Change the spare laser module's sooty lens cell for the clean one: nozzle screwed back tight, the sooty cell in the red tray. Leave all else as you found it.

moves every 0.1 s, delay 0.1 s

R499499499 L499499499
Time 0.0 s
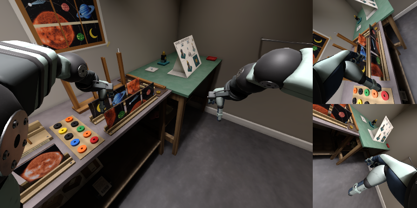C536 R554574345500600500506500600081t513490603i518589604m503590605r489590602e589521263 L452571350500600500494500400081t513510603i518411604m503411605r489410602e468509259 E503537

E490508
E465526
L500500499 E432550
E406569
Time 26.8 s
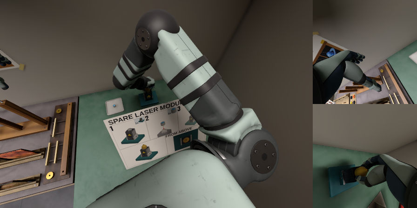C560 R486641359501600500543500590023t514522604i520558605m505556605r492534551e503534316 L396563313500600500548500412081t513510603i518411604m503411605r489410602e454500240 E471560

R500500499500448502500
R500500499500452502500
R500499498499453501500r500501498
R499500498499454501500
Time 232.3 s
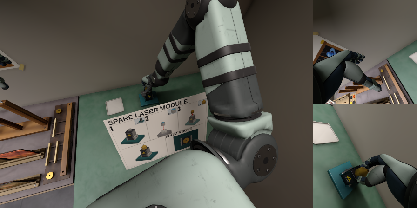C560 R487641358499600500460500592022t512522604i521557606m505558605r492535548e520528321 L396564313500600499548499412081t513510603i518411604m503411605r489410602e454500239 E471560

R500501497500549498500t503506499i498494499m500497499
R500501498500551498500t502507498i498492498m500495499
R500501498500555499500t502513496i498489497m500493498
R500501498501559499500t502517495i498487496m500492497
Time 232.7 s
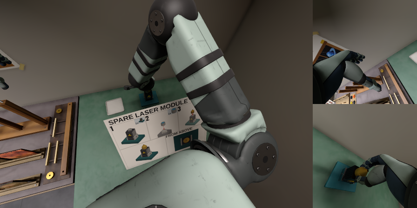C560 R487641359500600500533500594023t513522604i520557606m505557605r492536547e504533316 L396564313500600500548499412081t513510603i518411604m503411605r489410602e454500240 E471560

R500500497500560499500
R501500497500560499500
R501500497500560499500t501517495
R500500497500550499500
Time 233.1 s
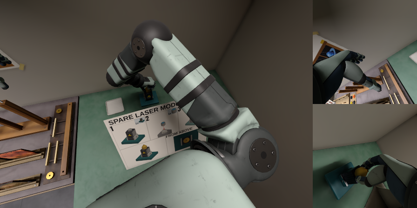C560 R487641358500600500595500533022t514522604i520557605m505556604r492536547e495547316 L396564313500600500548499412081t513510603i518411604m503411605r489410602e454500239 E471560

R500500496500527500500
hold
hold
hold
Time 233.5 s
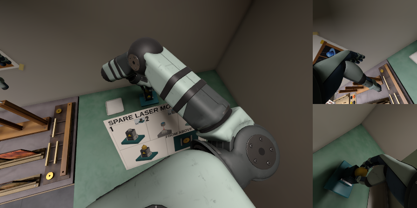C560 R486641358500600501600500509022t514522604i520557605m505556604r492536547e493553316 L396564313500600500548499412081t513510603i518411604m503411605r489410602e454500239 E471560

R501500497499495500500t500511497i499493498m500496499
R501500497499487500500t500502500i500499500m500499500
R501500498499468500500t500499500i500501500m500501500
R501500499499450501500t499499500
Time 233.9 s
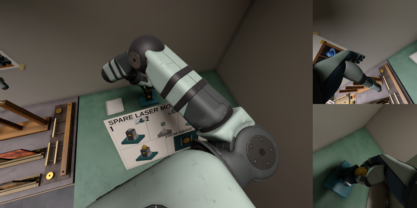C560 R487641358501600500595499530025t515520604i520558606m505557605r492536547e495548316 L396564313500600500548499412081t513510603i518411604m503411605r489410602e454500239 E471560

R501500499499442501500i500501500m500501500
R501499499500441501500t499499500m500501500
R500499499500442501500t499496500i500503500m500504500
R500499499499443501500t499495500i500504499m500506500r500499503
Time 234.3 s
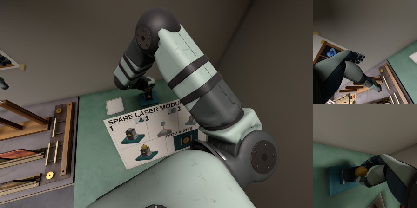C560 R486641358501600500539500592029t514519604i520561606m505559605r492536547e502534315 L396563313500600500548499412081t513510603i518411604m503411605r489410602e454500240 E471560

R500499499499446501500i499504499m500505500r500498505
R500499499500450502500t499498500r500498506
R501499500500452502500i500501500r500499505
R501499500500453501500i500499500
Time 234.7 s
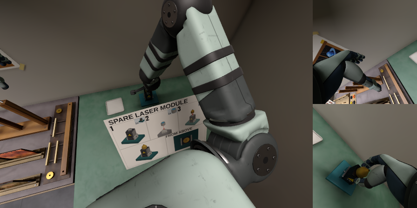C560 R486641358500600500464501593037t513515604i519565605m505564605r492534553e518528321 L396564313500600500548499412081t513510603i518411604m503411605r489410602e454500240 E471560

R500499500500453501500r500500502
R500499501500449501500
R500499501499446501500r500500501
R500498501499444501500
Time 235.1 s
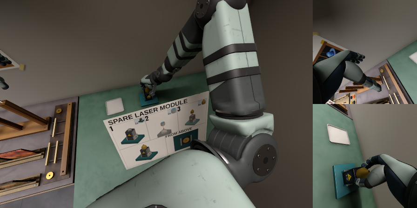C560 R486641358501600500410501544037t513515604i520564605m505564605r492534555e533532328 L396563313500600500548500412081t513510603i518411604m503411605r489410602e453500239 E471560

R500499500500442501500
R500499500500442501500
R501500500499442501500
R501500500499441500500
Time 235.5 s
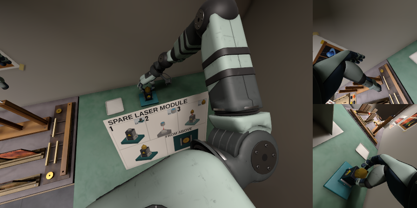C560 R486641359500600500408500461036t513515604i520564605m505564605r492534555e532542332 L396563313500600500548500412081t513510603i518411604m503411605r489410602e454500239 E471560

R501500500500445500500
R501499499500466500500
R500499498500489500500
hold
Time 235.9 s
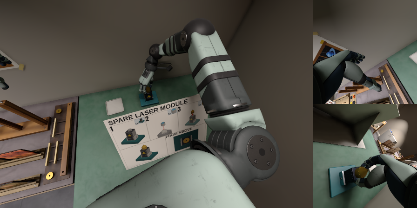C560 R486641359500600500440500420036t513515604i520564605m505564605r492534555e527552334 L396564313500600499548499412081t513510603i518411604m503411605r489410602e454500239 E471560

hold
hold
hold
Rt500503500i500498500m500497500
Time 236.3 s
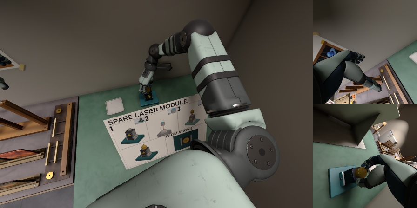C560 R486641359500600500440500420036t513515604i520564605m505564605r492534555e527552335 L396563313500600500548500412081t513510603i518411604m503411605r489410602e454500239 E471560

Rt500505500i500496500m500496500
R501499498
Rt500504500i500497500m501496500
Rt500504500i500497501m501496501
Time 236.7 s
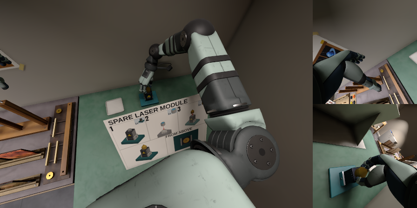C560 R486641359500600500440500420028t513519604i519560605m505560605r492534555e527552335 L396563313500600500548499412081t513510603i518411604m503411605r489410602e454500239 E471560

Rt500502499i500501500m500501500
Rt500508498i500498499m500498499r500500499
Rt501515496i500494498m499495497r500500497
Rt501518494i499492498m500492497
Rt501517495
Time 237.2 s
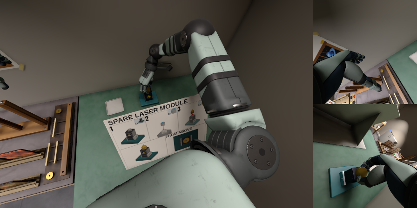C560 R487641359500600500439500420024t513522604i520558605m505558604r492534554e527552334 L396564313500600500548499412081t513510603i518411604m503411605r489410602e454500239 E471560

R499499497500512500500t501518495i499492499m500492498r500500498
R499499497500535500500t501517495r500500498
R499499497500552500500r500500498
R499499497500558499500t502518494i499493498r500500498e518468491
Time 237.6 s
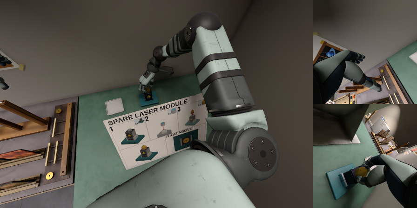C560 R486641359500600500411500454023t512522604i520557605m505557604r492534551e531544333 L396563313500600500548499412081t513510603i518411604m503411605r489410602e454500239 E471560

R499499497500559499500
R499500497500559499500t504518495r500500498
R499500497501558499500
R499500497501556499500
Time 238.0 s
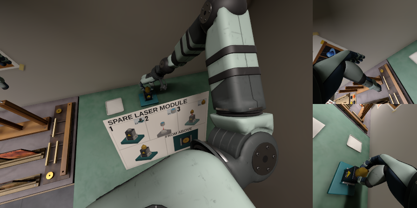C560 R486641359500600500407500538023t511522604i520556605m505558604r492534549e534533328 L396563313500600499548499412081t513510603i518411604m503411605r489410602e453500239 E471560

R500500497500554499500r500501499
R500500497500550499500
R500500497500548499500
R500500497501548499500
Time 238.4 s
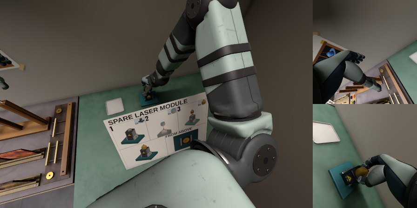C560 R486641358500600499458501591023t511523604i520558605m505559605r492535548e520528322 L396564313500600499548499412081t513510603i518411604m503411605r489410602e454500239 E471560

R501501498501548499500t505517495i498492498r500501499
R501501498500551499500
R501500498500555499500
R501500498501553499500
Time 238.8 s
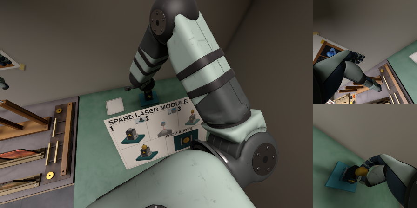C560 R486641358499600499531501595023t512523604i520558605m505559605r492536547e504533316 L396564313500600500548500412081t513510603i518411604m503411605r489410602e454500240 E471560

R501500498501544499500
R502500498500537499500
R502500498500533499500
R501500498500526500500t507516495i498490497
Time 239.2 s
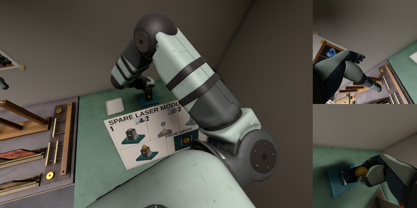C560 R487641358500600500578500562022t510524604i520559605m505557604r492536547e498541315 L396564313500600500548499412081t513510603i518411604m503411605r489410602e454500239 E471560

hold
R500500500500503500500
Rt509516495i498489497m500495498
hold
hold
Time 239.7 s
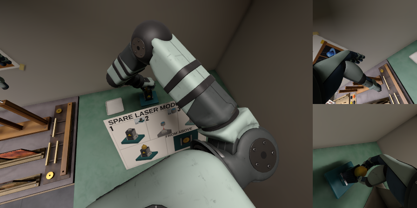C560 R486642358500600500584500554021t510524604i520559605m505556604r492536547e497543316 L396564313500600500548500412081t513510603i518411604m503411605r489410602e454500240 E471560

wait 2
R500499500500507500500t510516495
R500499500500513500500
R500500500500510500500
R500499500t512517494
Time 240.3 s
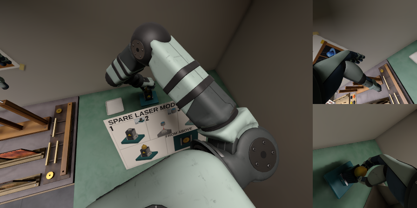C560 R486642358500600499590500544020t510524604i519559605m505555604r492536547e496545316 L396564313500600500548500412081t513510603i518411604m503411605r489410602e454500240 E471560

hold
hold
R500499502501501500500
hold
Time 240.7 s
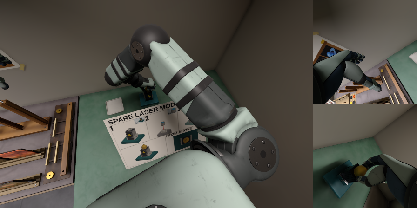C560 R486642358500600499590500543020t511525603i519559605m505555604r492536547e495546316 L396564313500600500548500412081t513510603i518411604m503411605r489410602e454500240 E471560

hold
Rt506508498i499494499m500498500
R500498502t500499500i500499500m500499500
R500496502i500501500m500501500
R500494502
R500487501t501500500i500501500m500501500
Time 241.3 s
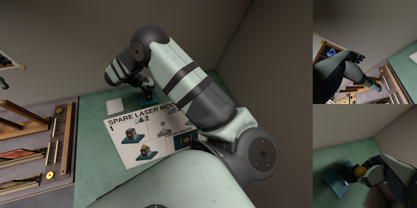C560 R486641358500600500590500543024t510522604i519561605m505557604r492536547e496545316 L396564313500600500548499412081t513510603i518411604m503411605r489410602e454500240 E471560

R501478500t501500500i500501500
R501470499t501496500i500505500m500504500
R501465498t501490500i500509500m500509500r500499504
R502464499t502487500i500511500m500512500r500498505
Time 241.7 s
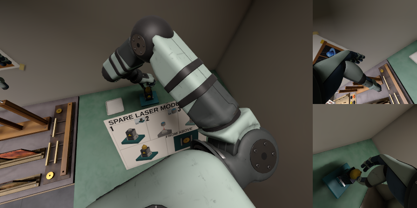C560 R486631358500600500590500543029t511520604i519564605m505559604r492536547e498537313 L396564313500600500548499412081t513510603i518411604m503411605r489410602e454500239 E471560

R502466499t501487501i500512500m500513501r500498506
R501473499t501491501i500507500r500499505
R500481500i500503500
R501490500i500499500
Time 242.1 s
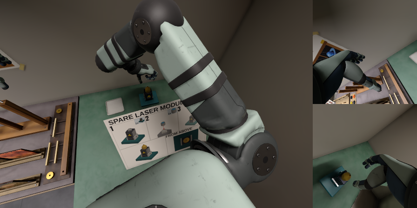C560 R486618358500600500590500543056t512506605i520576605m505573605r492533554e500530309 L396564313500600500548499412081t513510603i518411604m503411605r489410602e454500240 E471560

Ri500498500
R501499499r500500501
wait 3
R502500499
hold
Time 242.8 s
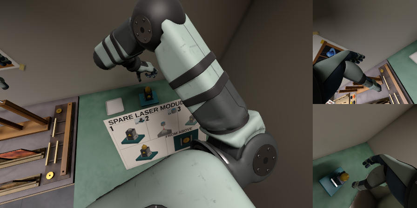C560 R486616358500600500590500543057t512505605i519574605m505574605r492533556e500529309 L396564313500600500548499412081t513510603i518411604m503411605r489410602e454500240 E471560

hold
hold
hold
hold
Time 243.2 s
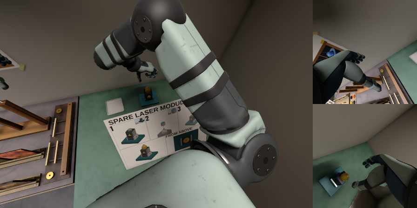C560 R487617358500600500590500543057t512505605i519574605m505574605r492533556e500529309 L396564313500600500548499412081t513510603i518411604m503411605r489410602e454500239 E471560

hold
hold
hold
hold
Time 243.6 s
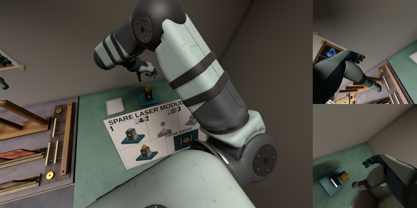C560 R487617358500600500590500543057t512505605i519574605m505574605r492533556e500529309 L396564313500600500548499412081t513510603i518411604m503411605r489410602e454500239 E471560

done
